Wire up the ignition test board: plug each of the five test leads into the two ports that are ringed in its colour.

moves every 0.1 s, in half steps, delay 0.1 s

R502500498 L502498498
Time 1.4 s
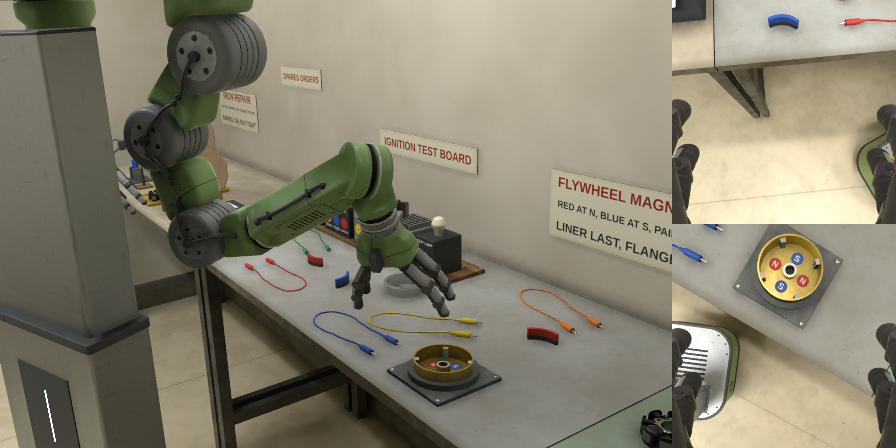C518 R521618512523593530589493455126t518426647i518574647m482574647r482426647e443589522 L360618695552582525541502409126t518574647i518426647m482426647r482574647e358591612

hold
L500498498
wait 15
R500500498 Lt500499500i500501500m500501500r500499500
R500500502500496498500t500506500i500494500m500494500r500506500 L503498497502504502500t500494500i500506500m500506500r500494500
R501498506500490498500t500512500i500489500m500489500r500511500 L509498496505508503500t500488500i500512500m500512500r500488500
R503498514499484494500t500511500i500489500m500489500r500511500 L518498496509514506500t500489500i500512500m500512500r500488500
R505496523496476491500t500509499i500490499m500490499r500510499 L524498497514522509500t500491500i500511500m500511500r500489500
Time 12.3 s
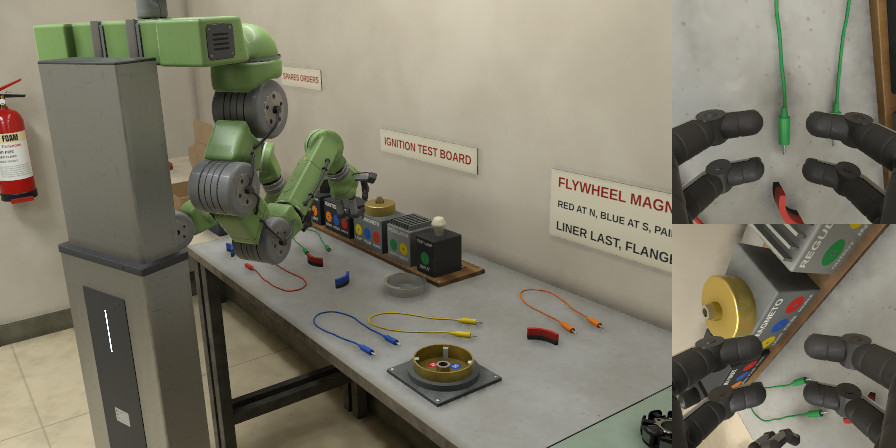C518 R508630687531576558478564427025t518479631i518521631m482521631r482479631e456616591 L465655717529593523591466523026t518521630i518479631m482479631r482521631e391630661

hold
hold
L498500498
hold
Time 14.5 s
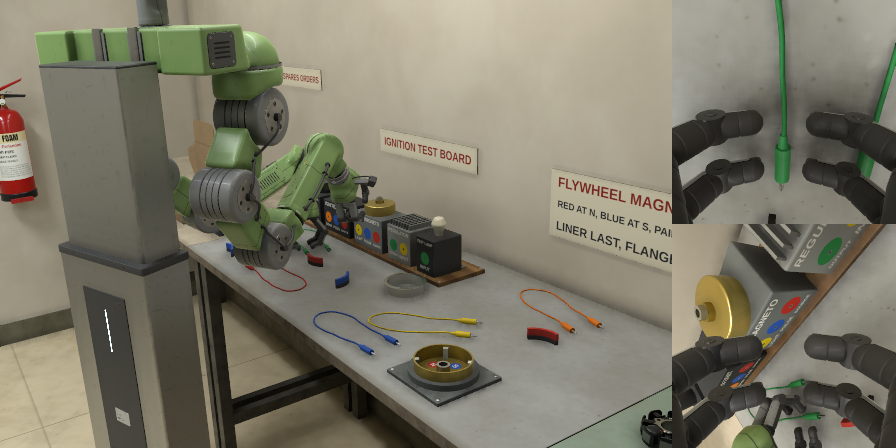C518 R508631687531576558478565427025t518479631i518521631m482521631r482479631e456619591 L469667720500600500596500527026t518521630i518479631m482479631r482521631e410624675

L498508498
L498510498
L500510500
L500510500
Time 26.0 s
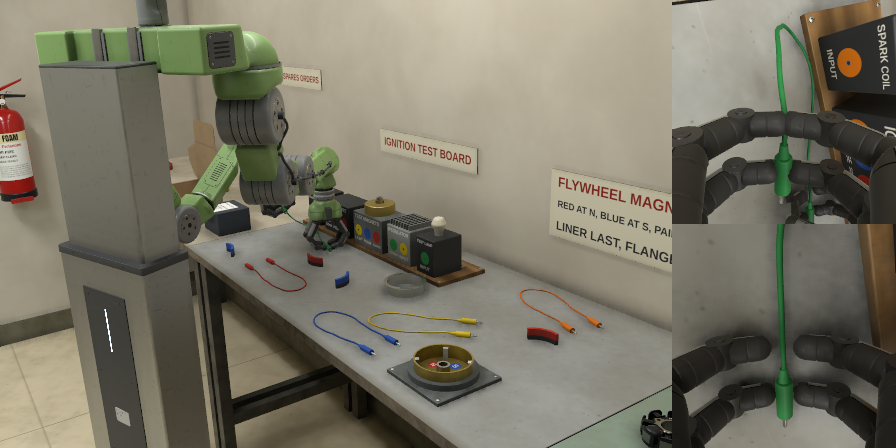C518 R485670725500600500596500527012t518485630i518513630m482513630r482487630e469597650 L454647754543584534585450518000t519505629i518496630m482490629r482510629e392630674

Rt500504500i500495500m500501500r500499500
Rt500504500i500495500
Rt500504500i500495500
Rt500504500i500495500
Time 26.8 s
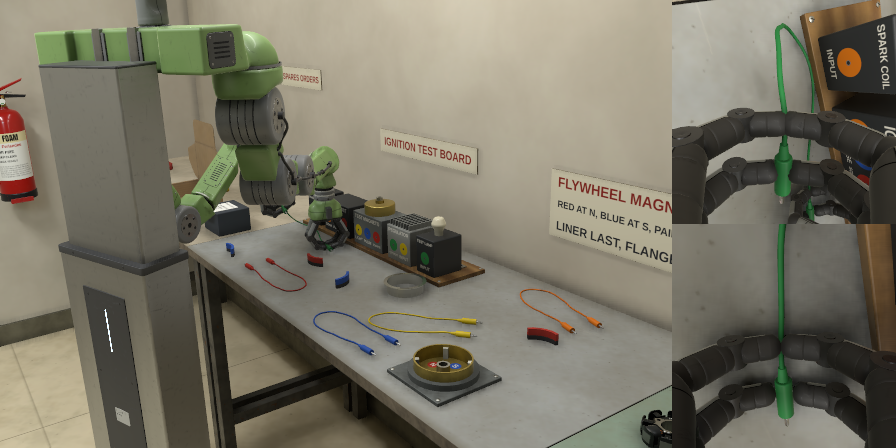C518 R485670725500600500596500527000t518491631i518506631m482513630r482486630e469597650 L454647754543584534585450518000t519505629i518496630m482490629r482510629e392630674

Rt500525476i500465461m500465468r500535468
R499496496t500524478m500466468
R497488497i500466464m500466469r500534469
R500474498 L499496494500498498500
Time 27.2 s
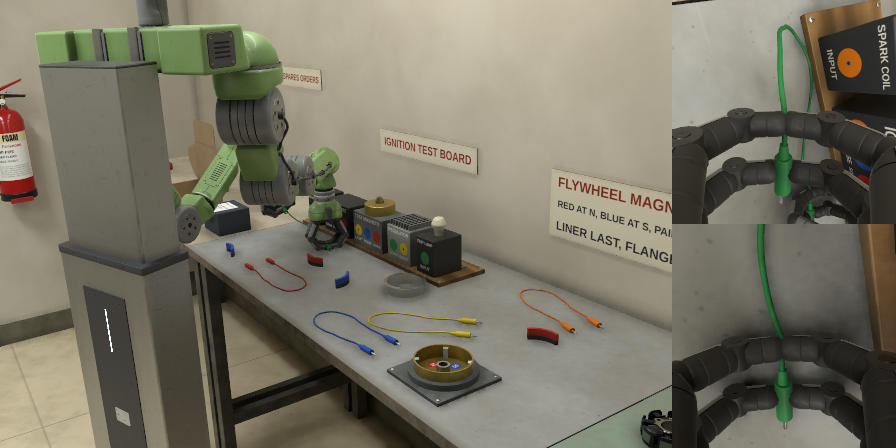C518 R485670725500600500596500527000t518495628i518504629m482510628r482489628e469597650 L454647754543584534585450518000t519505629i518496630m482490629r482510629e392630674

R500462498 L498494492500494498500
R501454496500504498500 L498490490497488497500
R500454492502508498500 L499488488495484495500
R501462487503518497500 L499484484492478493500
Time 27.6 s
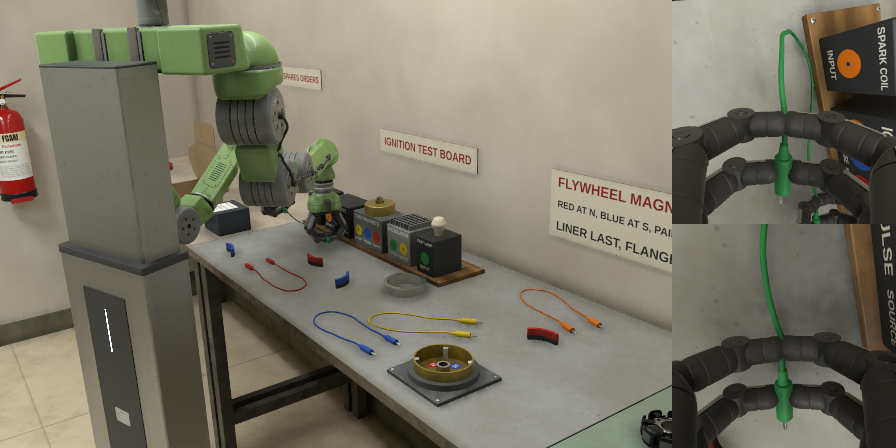C518 R485663725501600500597499526000t518495628i518504629m482510628r482489628e468595649 L454646753542584535583449522000t519505629i518496630m482490629r482510629e392630673

R505474483505528497500 L497480478492474493500
R507480476507542496500 L497478474492468491500
R508480470509554496500 L498476472491462488500
R509476463514568497500 L498472470489458486500
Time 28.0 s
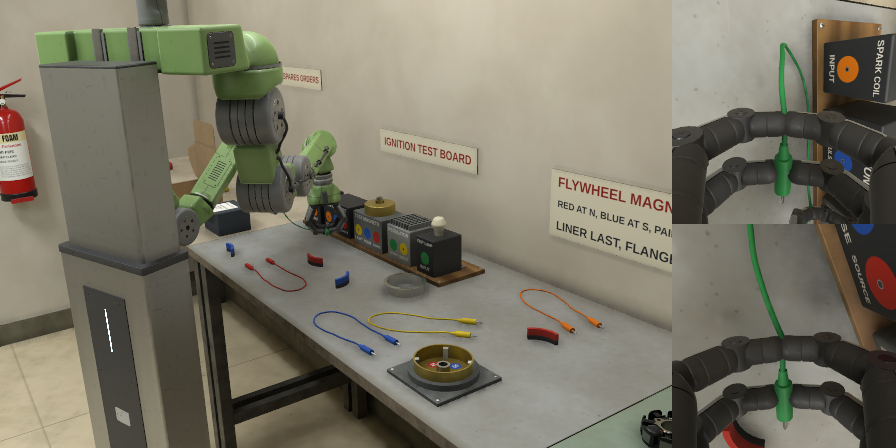C518 R486657722503600504600496506000t518495628i518504629m482510628r482489628e467597644 L453643749540583538574446540000t519505629i518496630m482490629r482510629e391631671

R510474459518578498500 L497468468488456484500
R513472454522588499500 L497470466488454482500
R514470450525594501500 L497470466490454482500
R512468448526596505500 L497470468490454482500
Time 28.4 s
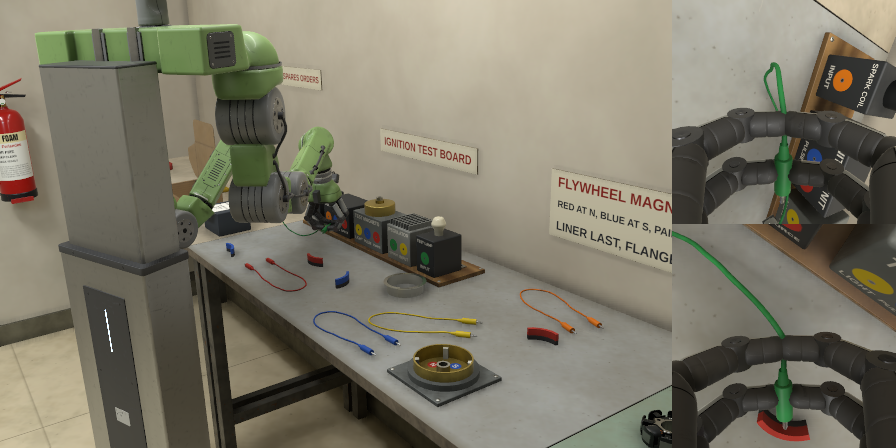C518 R488652714510599514587498451000t518495628i518504629m482510628r482489628e465604631 L453637743537582544550443565000t519505629i518496630m482490629r482510629e391631667

R512468450528596508500 L495470468490454482500
R514470452531594510500 L495470468490456480500
R514470450533594511500 L497470468492456479500
R514470450534592515500 L497470468493456479500
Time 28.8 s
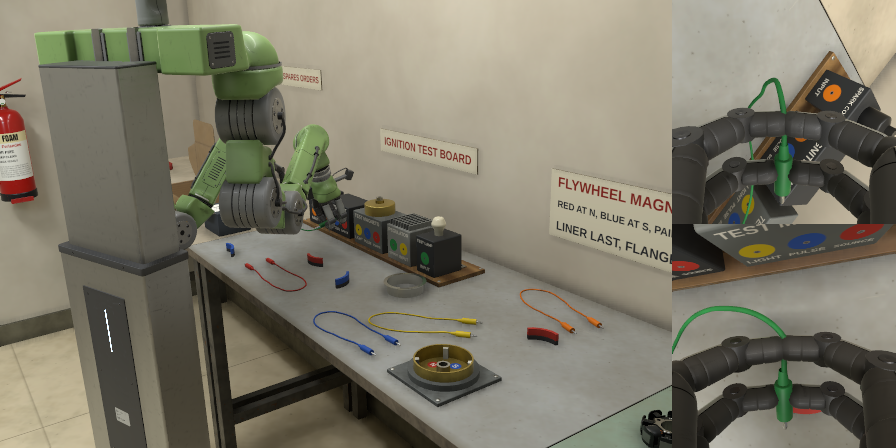C518 R491645704519595525534518408000t518495628i518504629m482510628r482489628e462611617 L452630736533581549517444581000t519505629i518496630m482490629r482510629e391631664

R512470450537592519500 L495470466493456477500
R512468450539590522500e488520441 L495470466493456477500
R512468450542588524500 L495470468493456477500
R514470450544586525500 L495470468493456475500
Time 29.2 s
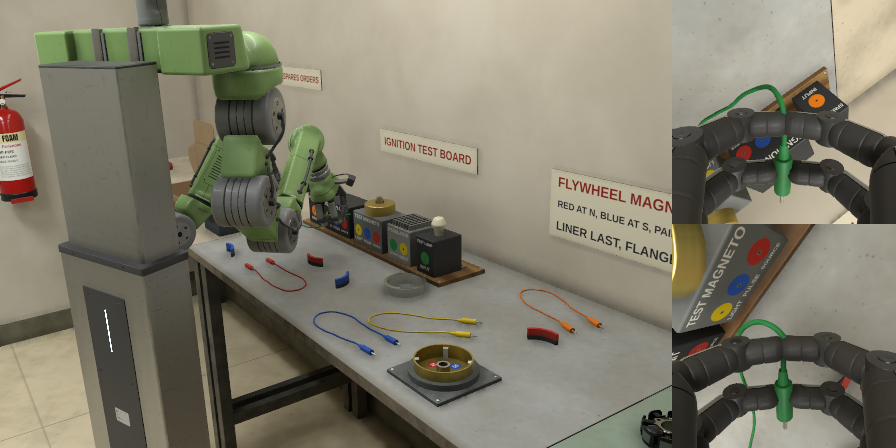C518 R494639695526590534475541412000t518495628i518504629m482510628r482489628e460616604 L451625731529578555484447584000t519505629i518496630m482490629r482510629e391631662

R514470450545584527500 L495470468495458475500
R512470452545580531500 L496472470495460477500
R511472455545574531500 L496474472495464477500
R510474461541564528500 L497478476498470480500
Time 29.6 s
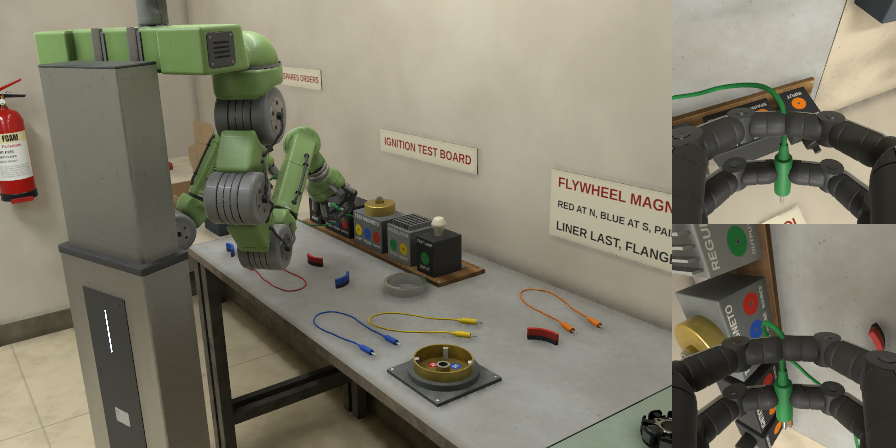C518 R498631683535582546420551469000t518495628i518504629m482510628r482489628e457621592 L450618723525576561446459573000t519505629i518496630m482490629r482510629e393630660

R507478466536554525500 L498482480498474482500
R506482472531544522500 L497486484497478486500
R506486478524534517500 L497488486498484488500
R503490485517522511500 L498490490500488492500
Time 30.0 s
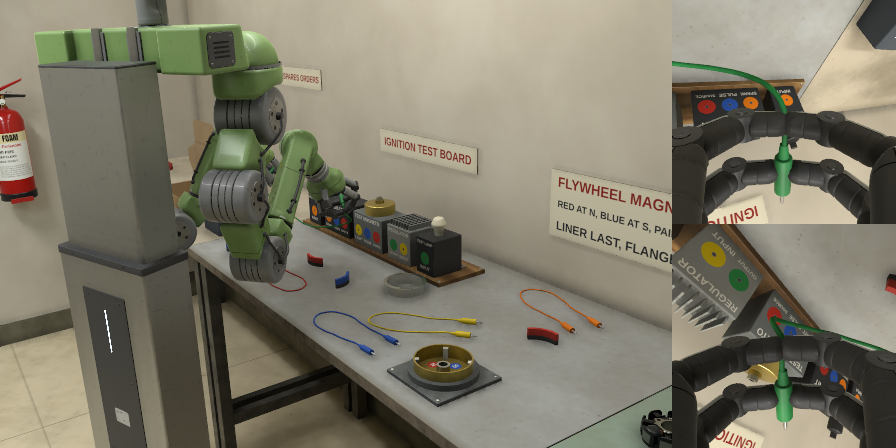C518 R500626676540575553409536518000t518495628i518504629m482510628r482489628e454624584 L449614719522574564427469561000t519505629i518496630m482490629r482510629e394629659

R500494490510514508500 L499494494499492496500
L497498497
R500498498 L498498498500500500500
hold
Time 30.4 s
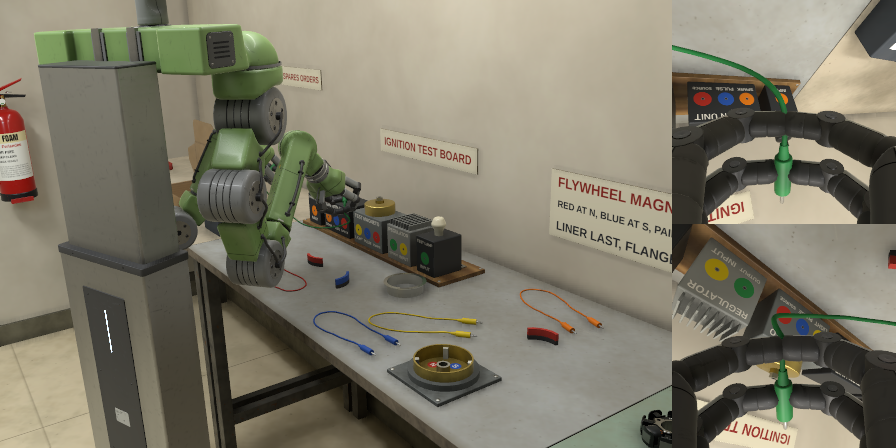C518 R500625674542573554409528532000t518495628i518504629m482510628r482489628e453625582 L449612718521573565422472556000t519505629i518496630m482490629r482510629e395628658

hold
hold
hold
L498500498
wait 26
B499498495
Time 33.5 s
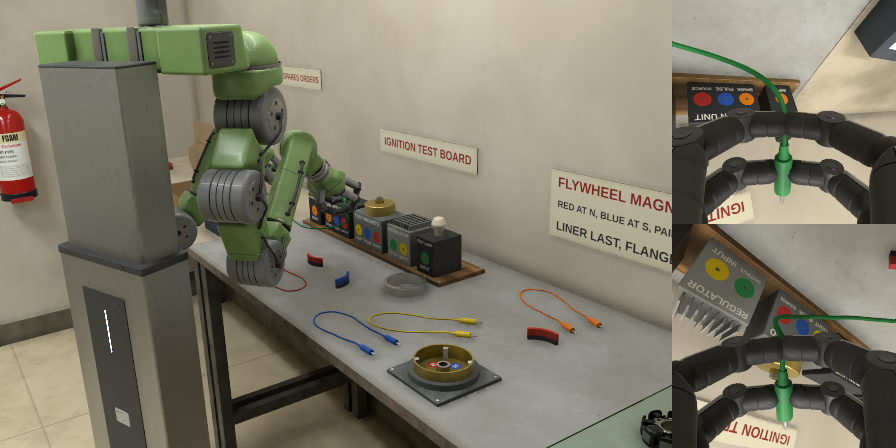C518 R501625674542573554409528532000t518495628i518504629m482510628r482489628e453625582 L449612718521573565422472557000t519505629i518496630m482490629r482510629e394628658

B495492482
B489485465
R502498491502500500500 B484478450
B481473439
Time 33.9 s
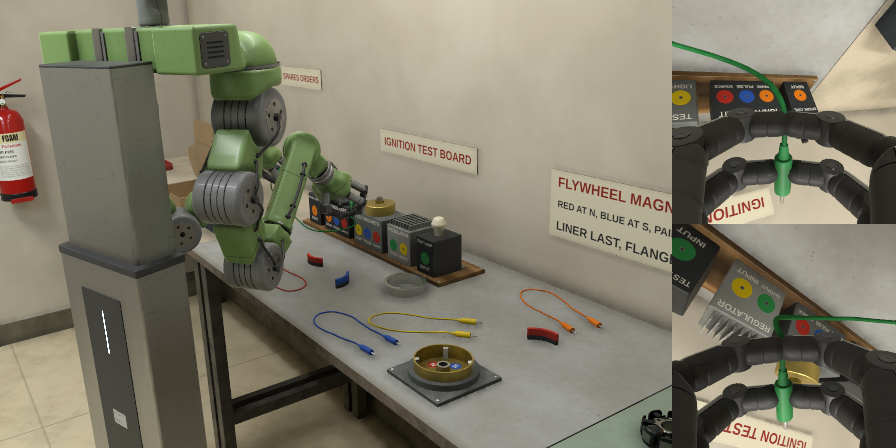C518 R506625663545573550412529538000t518495628i518504629m482510628r482489628e453625576 L458613711526574563427473562000t519505629i518496630m482490629r482510629e398628655

B479471434
L500498498 B479471433
Rt500523480 B481473437
B484477447
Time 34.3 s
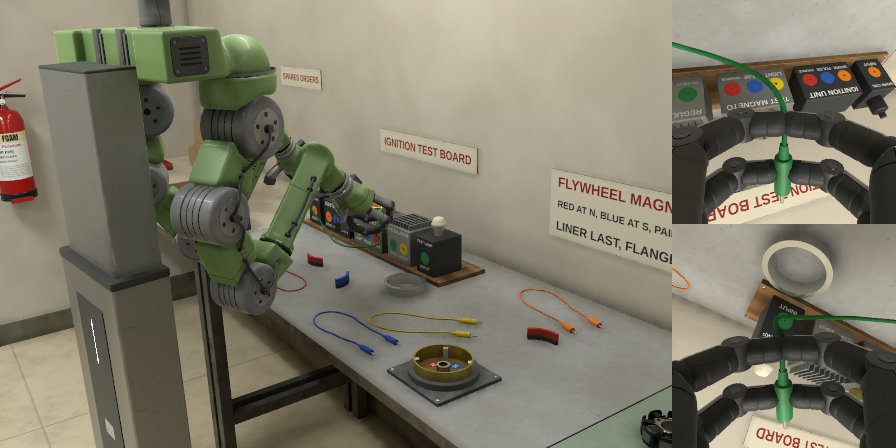C518 R520625626554573541421528555000t518495628i518504629m482510628r482489628e450625553 L482612682537573557440472575000t519505629i518496630m482490629r482510629e412628641

B488483460
B493490477
hold
hold
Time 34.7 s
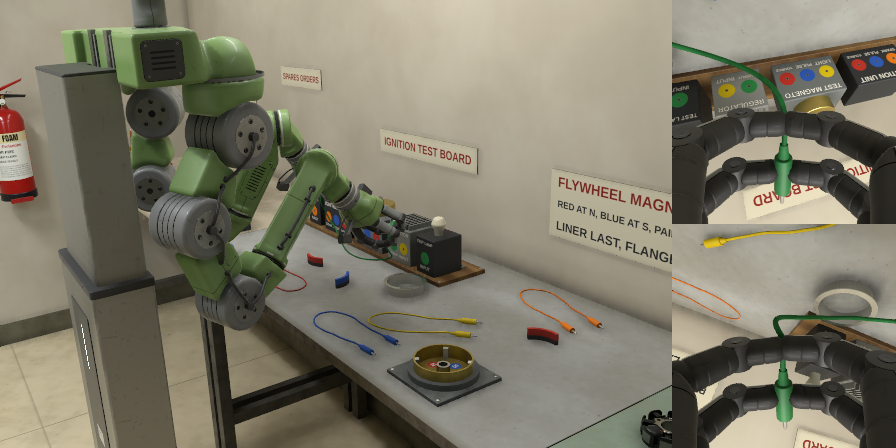C518 R524625606558573536427528562000t518495628i518504629m482510628r482489628e446625539 L491612666543573553448472581000t519505629i518496630m482490629r482510629e419628631

hold
hold
hold
hold
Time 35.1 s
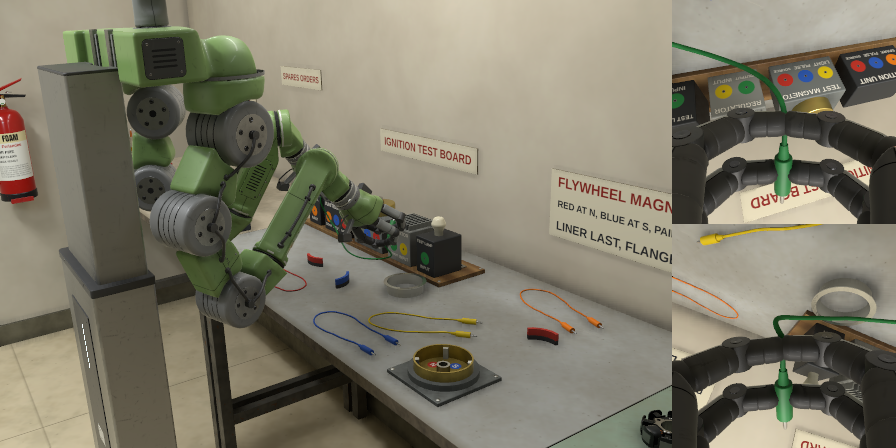C518 R524625608558573535427528562000t518495628i518504629m482510628r482489628e446625539 L491613668543573553448472581000t519505629i518496630m482490629r482510629e419628631

hold
hold
hold
hold
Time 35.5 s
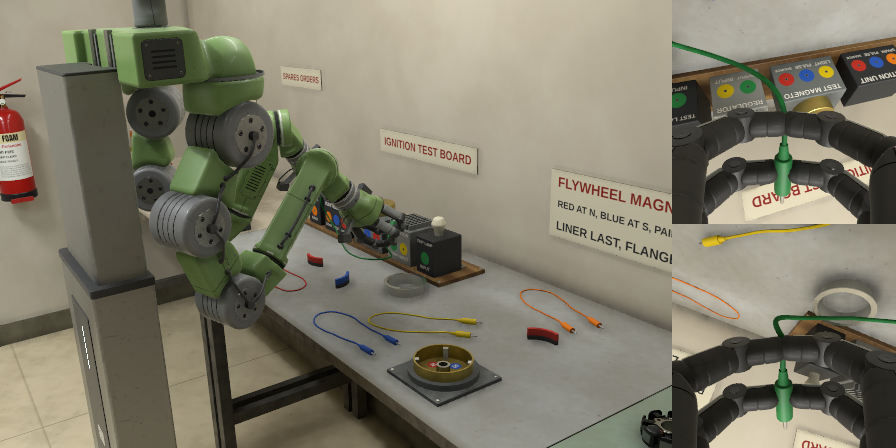C518 R524625607558573536427528562000t518495628i518504629m482510628r482489628e446625539 L491612667543573553448472581000t519505629i518496630m482490629r482510629e419628631

hold
hold
hold
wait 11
R516512519515514513500 L502510502492500502500
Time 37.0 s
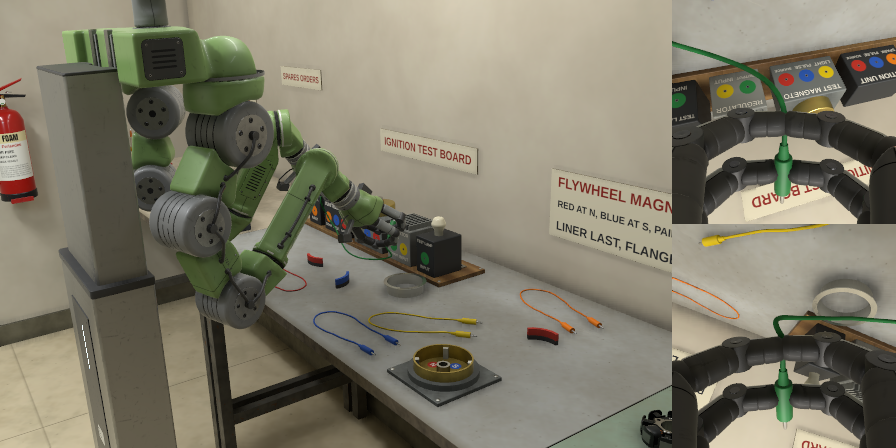C518 R524625607558573536427528562000t518495628i518504629m482510628r482489628e446625539 L491612667543573553448472581000t519505629i518496630m482490629r482510629e419628631

R537524541532528528500 L511526504484502503500
R550532553540536536500 L522550510471502508500e512494518
R548532551538534535500 L532572514458504513500
R529520533525522523500 L538586514448504515500
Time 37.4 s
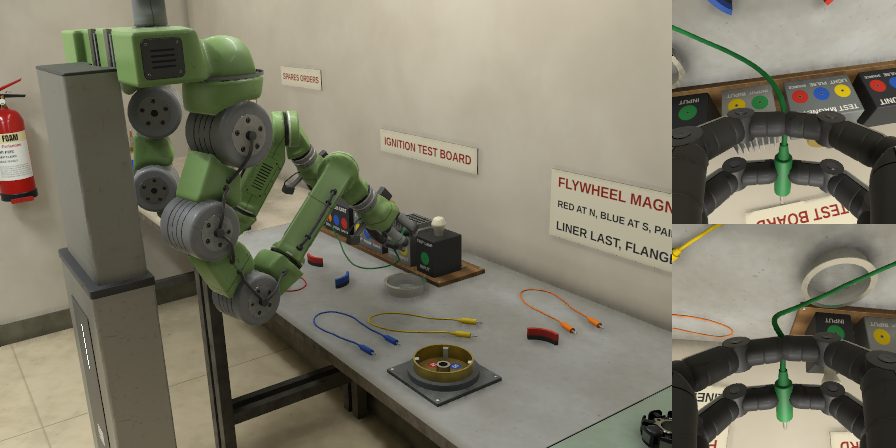C518 R532630616551575541439499579000t518495628i518504629m482510628r482489628e452627546 L495621668540583540450483585000t519505629i518496630m482490629r482510629e420628633

R508506510 L540594514444504514500
R498500500502502502500 L538594514442504514500
L538594514442504514500
L541590518446504516500
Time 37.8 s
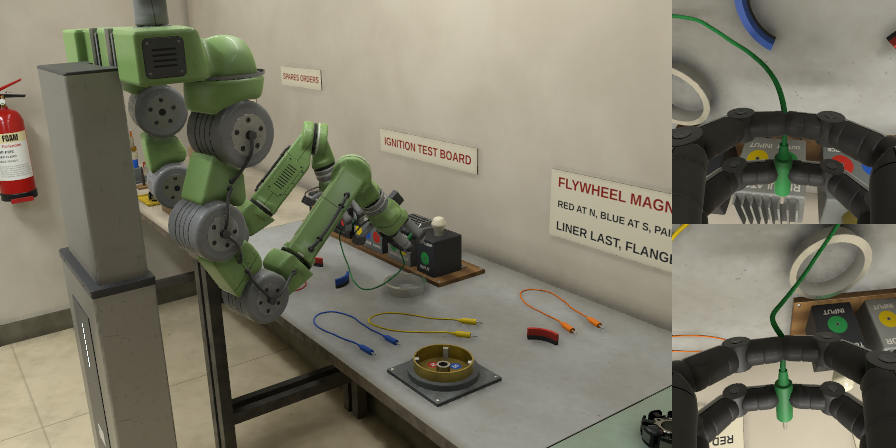C518 R534632619549576544445488582000t518495628i518504629m482510628r482489628e456628549 L503641670529596502453513587000t519505629i518496630m482490629r482510629e428627642

L543582521452504514500
L541560520463502510500
L534536515477500505500
L522516510490500500500
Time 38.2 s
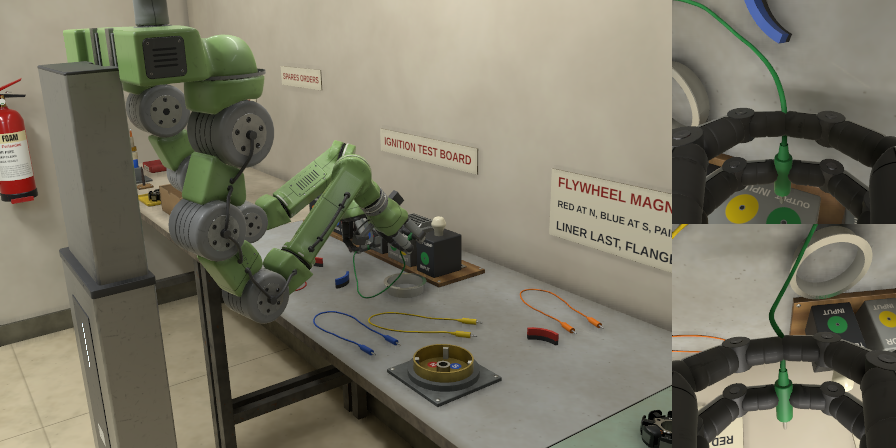C518 R534632619549576543445488582000t518495628i518504629m482510628r482489628e456628549 L512657674519593470452535580000t519505629i518496630m482490629r482510629e437624652

L512504508
L505498503
hold
hold
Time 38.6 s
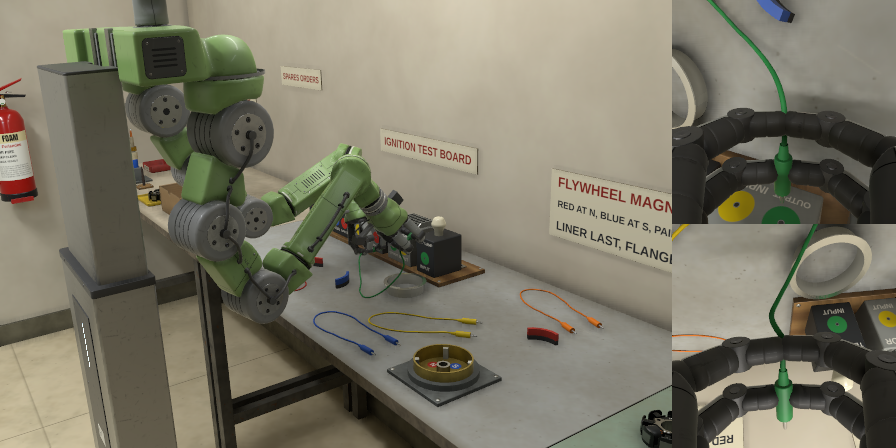C518 R534632619549576544445488582000t518495628i518504629m482510628r482489628e456628549 L515658675519593468452538579000t519505629i518496630m482490629r482510629e440622655

hold
hold
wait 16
L500498502
L505498503
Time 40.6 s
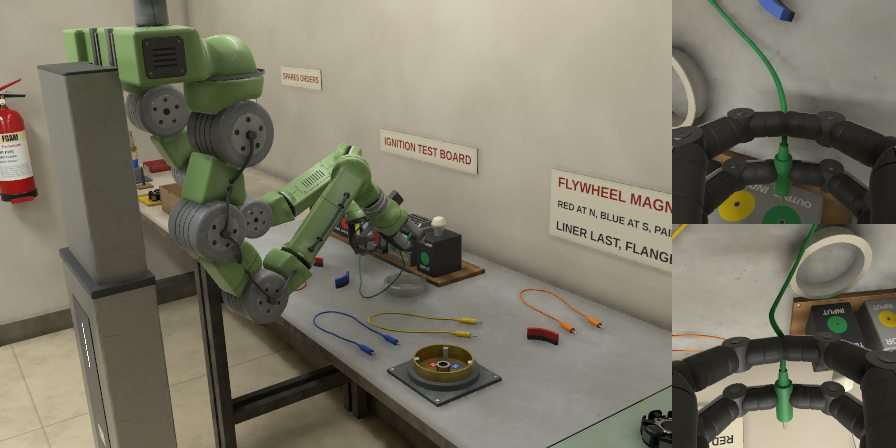C518 R534632619549576544445488582000t518495628i518504629m482510628r482489628e456628549 L515658675520593468452538579000t519505629i518496630m482490629r482510629e440622655

L507498505
L509498504
L509498504
L507498505
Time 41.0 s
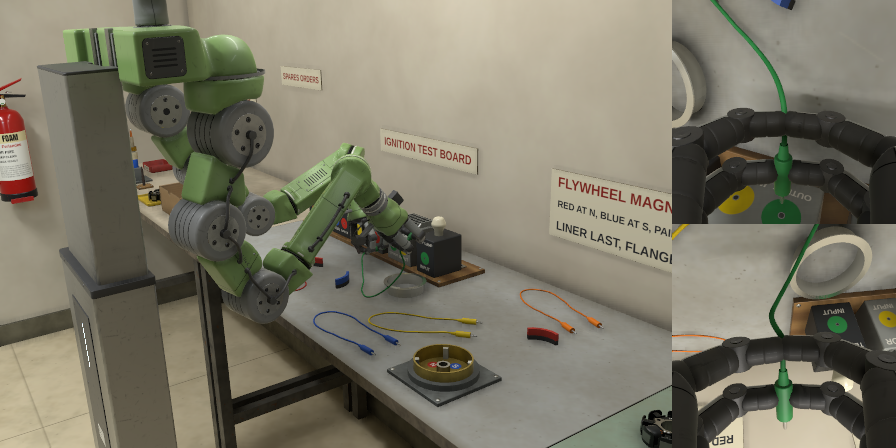C518 R534632619549576544445488582000t518495628i518504629m482510628r482489628e456628549 L517658676519593468452538579000t519505629i518496630m482490629r482510629e442621656

L507498505
R498498498 L507498505
L507500505
L507500505
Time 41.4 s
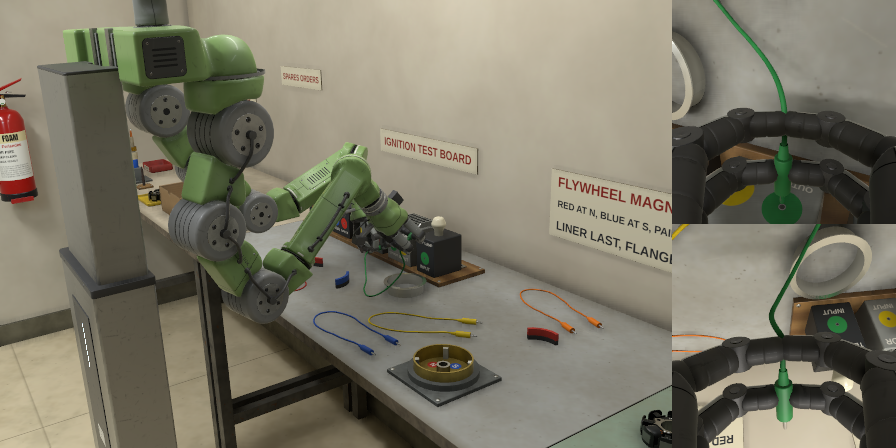C518 R534632619549576544445488582000t518495628i518504629m482510628r482489628e456628549 L519658677519593468452538579000t519505629i518496630m482490629r482510629e443619657

L509498504
L509496506
L507498505
L507498505
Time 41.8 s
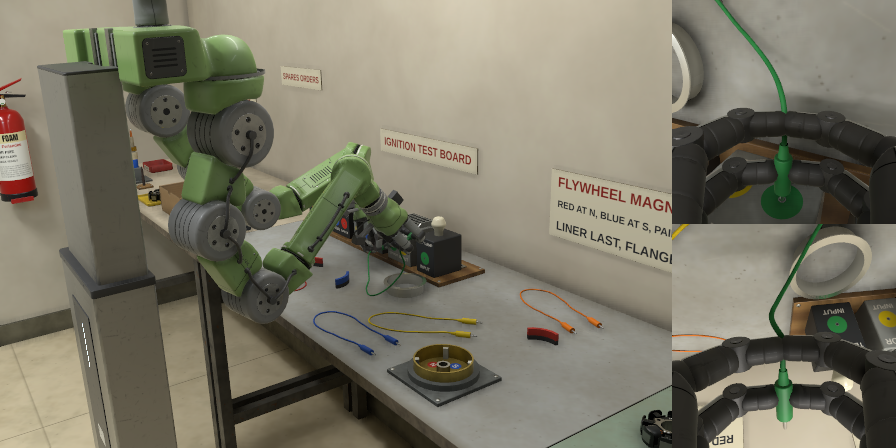C518 R534632619549576544445488582000t518495628i518504629m482510628r482489628e456628549 L521658678519593468452538579000t519505629i518496630m482490629r482510629e445618658

L509498506
L509498506
L510498508
L512498510
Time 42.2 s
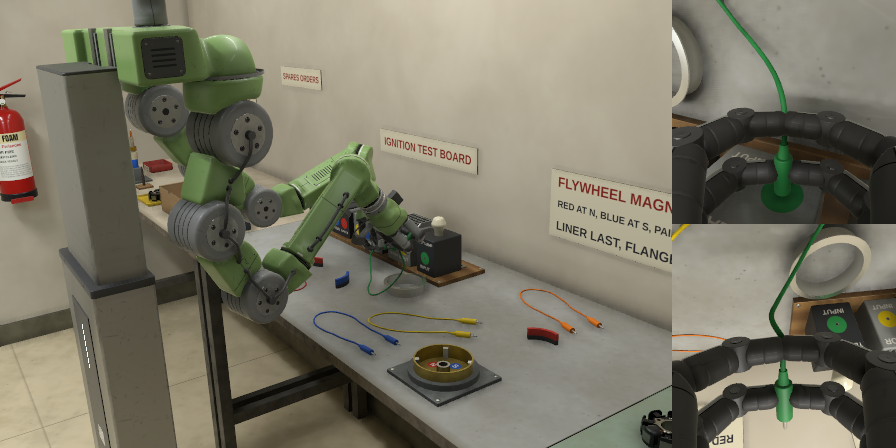C518 R534632619549576544445488582000t518495628i518504629m482510628r482489628e456628549 L522658679520593468452538579000t519505629i518496630m482490629r482510629e446616659

L512498510
L514498509
L517498513
L519498514
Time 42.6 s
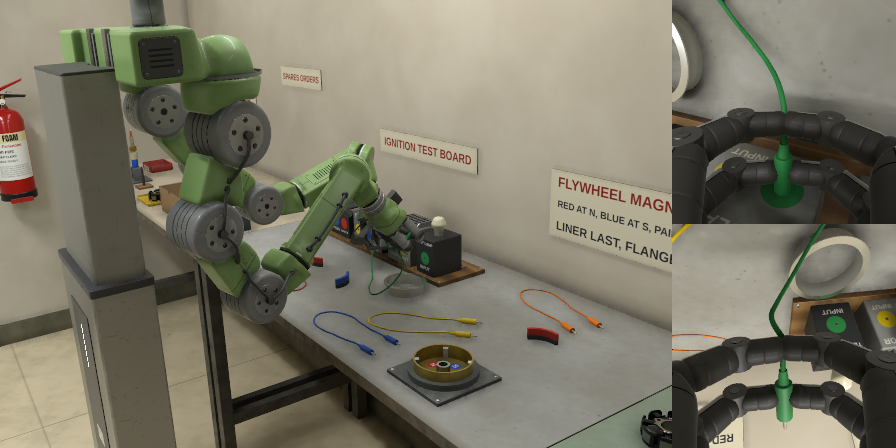C518 R533632619549575544445488582000t518495628i518504629m482510628r482489628e456628549 L523658680520593468452538579000t519505629i518496630m482490628r482510629e448615660

L504502501500500500500
L502500502
hold
hold
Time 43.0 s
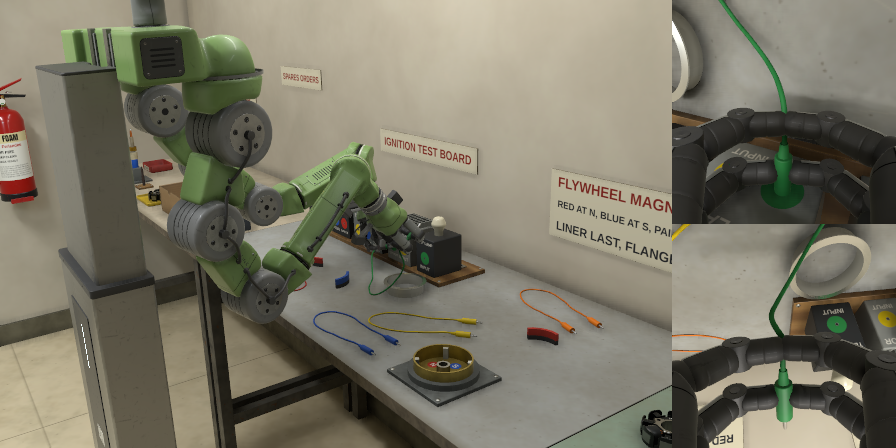C518 R534632619549576544445488582000t518495628i518504629m482510628r482489628e456628549 L523658680520592467452538579000t519505629i518496630m482490628r482510629e447616660

hold
hold
hold
hold
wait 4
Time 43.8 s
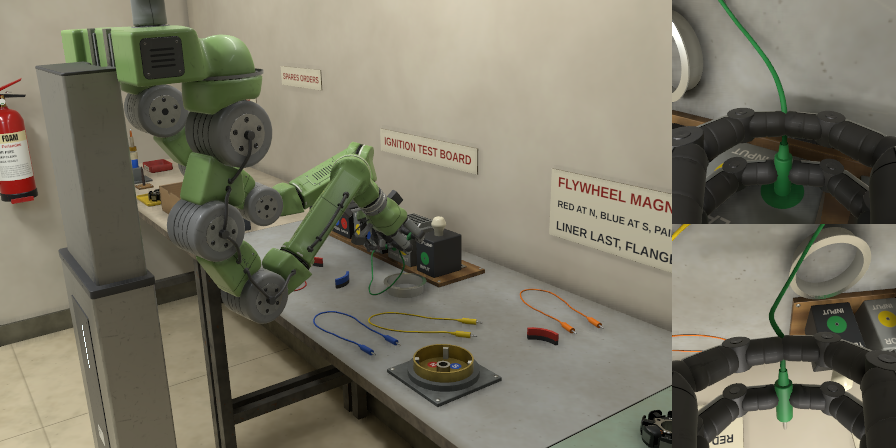C518 R534632619549576544445488582000t518495628i518504629m482510628r482489628e456628549 L523658680520592467452538579000t519505629i518496630m482490629r482510629e447616660

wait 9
L500500500500500500500
hold
hold
hold
L500498498500500500500
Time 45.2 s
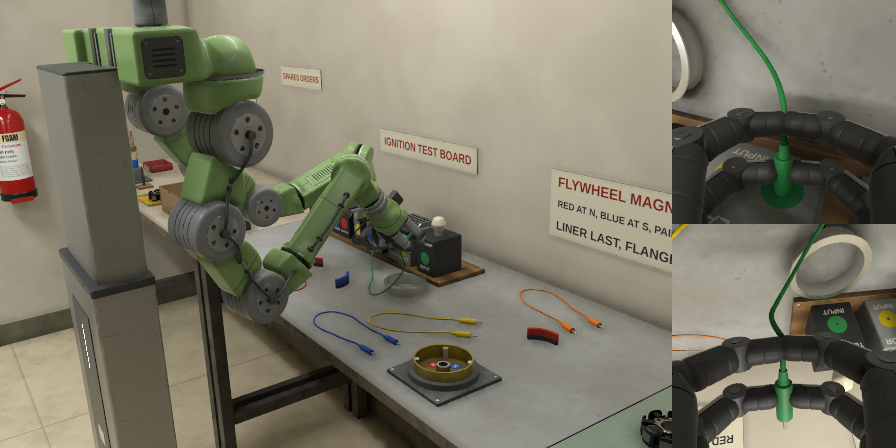C518 R534632619549576544445488582000t518495628i518504629m482510628r482489628e456628549 L523658680521592468452538579000t519505629i518496630m482490629r482510629e447616659

hold
hold
hold
hold
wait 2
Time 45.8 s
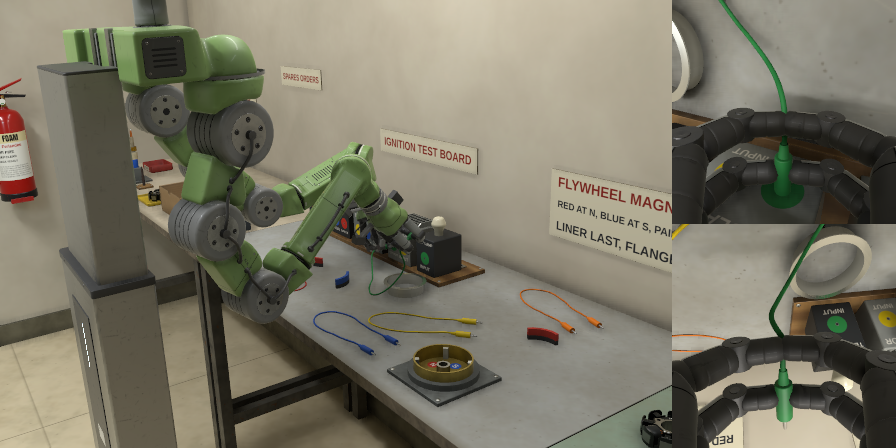C518 R534632619549576544445488582000t518495628i518504629m482510628r482489628e456628549 L523658680521592468452538579000t519505629i518496630m482490629r482510629e446616659

L498498498
hold
Lt500481483i500530470m500531474r500469474
Lt500496494i500512488m500515490r500485490
Lt500511502i500490499m500496500r500505500
Lt500515503i500483501m500490502r500510502
Lt499515503i500481502m500489502r500511502
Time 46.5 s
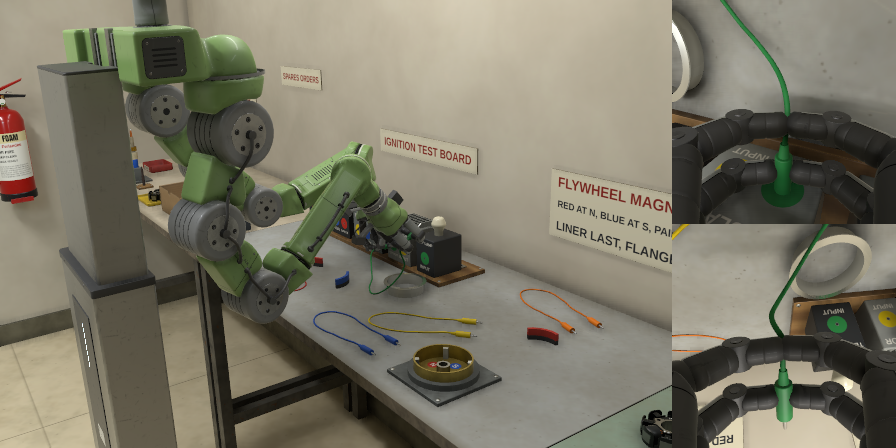C518 R534632619549576544445488582000t518495628i518504629m482510628r482489628e456628549 L523658680521592468452538579002t519511629i518493628m482488629r482513629e446616659

Li500488502m500491502
Lt500501500i500496501m500497501r500503501
Li500501500r500499500
L500496502t500498500m500501500r500499500
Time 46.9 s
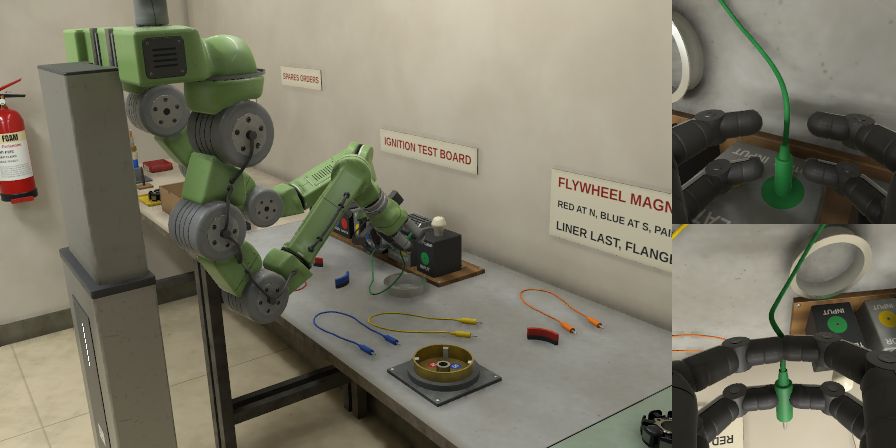C518 R534632619549576544445488582000t518495628i518504629m482510628r482489628e456628549 L523658680520592467452538579027t518521631i518478631m482479631r482521631e446616659

L501492506500500502500
L498480509
L490468508
R498500500500500502500 L484460510502500500500
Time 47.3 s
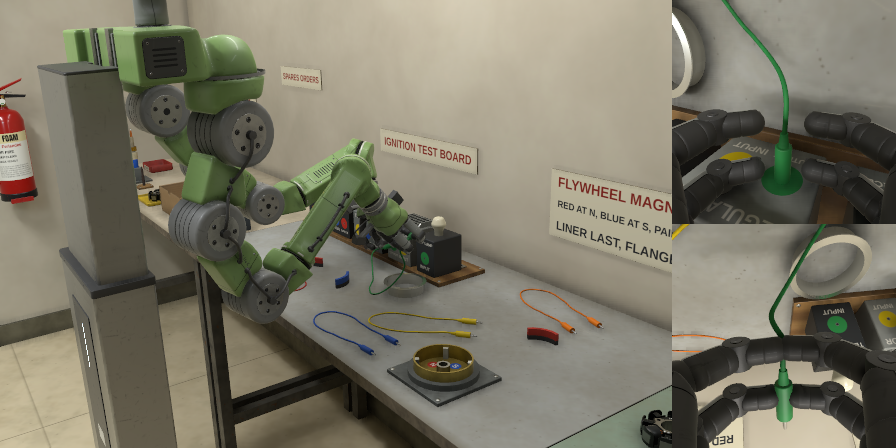C518 R534632619549576544445488582000t518495628i518504629m482510628r482489628e456628549 L523656681520593468451538579024t518520631i518480630m482479631r482520631e447615660

R495504505499500504500 L480456510505500497500
R494518520497498513500 L470456511515500493500
R491532537493494526500 L455462510526500488500
R488548552490492541500 L441464512539504482500
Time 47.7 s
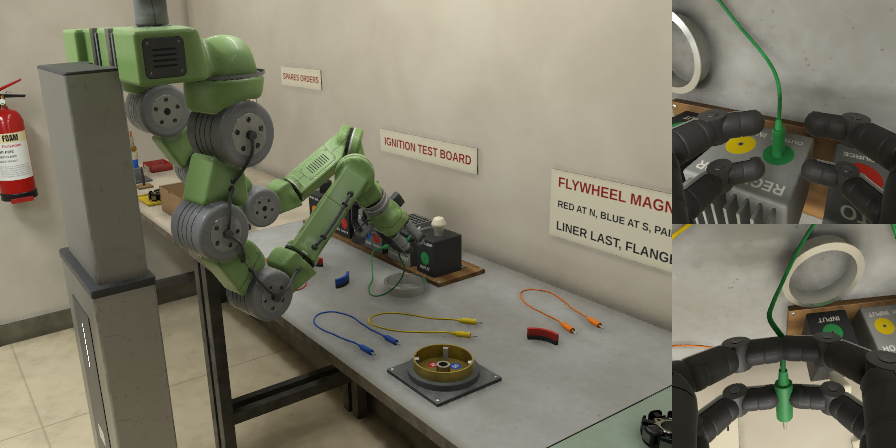C518 R533635622543580543445486582000t518495628i518504629m482510628r482489628e458627551 L518647684524594475453533581024t518520631i518480630m482479631r482520631e445616660

R487558562490492547500 L431464513550514475500
R485562566490492549500 L427464513560524475500
R486562568490490551500 L425464514565530478500
R494558567490490549500 L427466513568532482500m500501500
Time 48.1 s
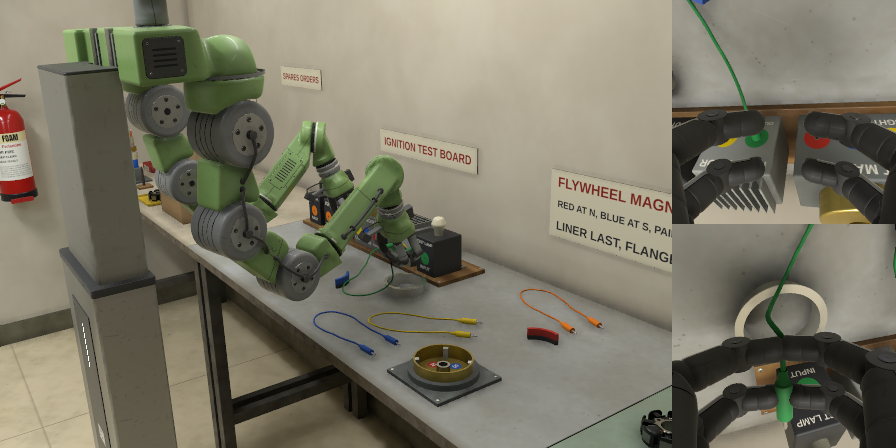C518 R530647634515591538446475581000t518495628i518504629m482510628r482489628e470623562 L506640687538592503464512593024t518520631i518480630m482479631r482520631e430627650

R502554565493492544500 L433468514567532486500
R508538549494496532500 L449474509558532494500
R513520532497498517500 L464482506546530503500
R514506516 L482490502532524506500
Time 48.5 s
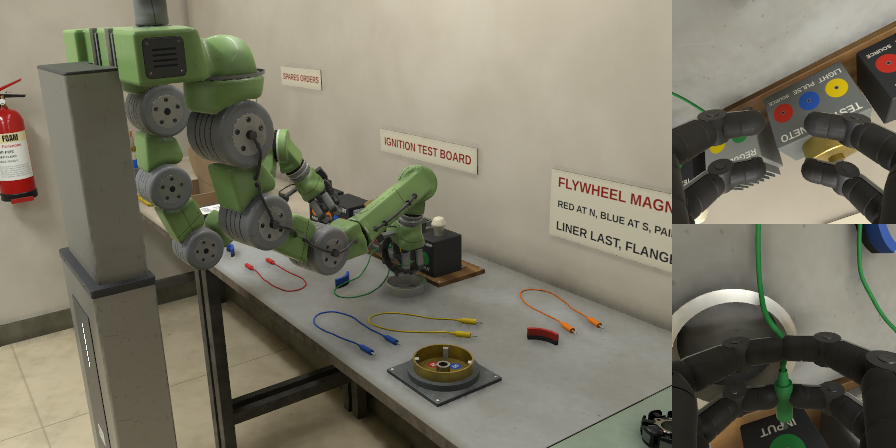C518 R530659648481593532452463580000t518495628i518504629m482510628r482489628e485616576 L492633691552578534489466594024t518520631i518480630m482480631r482520631e412634638

R509502506 L494496499517516505500
L498500498507510505500
L498498498502504502500
L500498500
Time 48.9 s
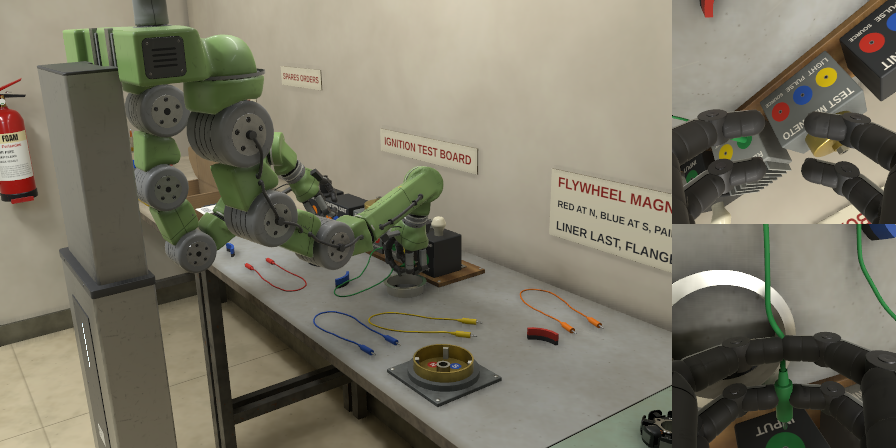C518 R531659650480593532452463579000t518495628i518504629m482510628r482489628e488615578 L490632692554576537501455590024t518520631i518480630m482480631r482520631e408634635

R500498498500500500500
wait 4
Ri500465464
hold
hold
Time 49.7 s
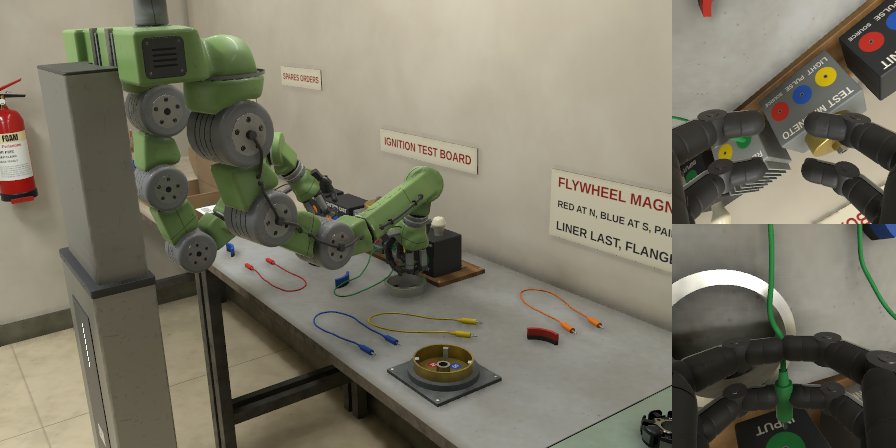C518 R532659650480593532452463580000t518495628i518504630m482510628r482489628e488615578 L491632692554576537500455590024t518520631i518480630m482480631r482520631e408634635

Ri500465463
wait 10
R502496500
R507494503
R509494502
R509496502
R507496503
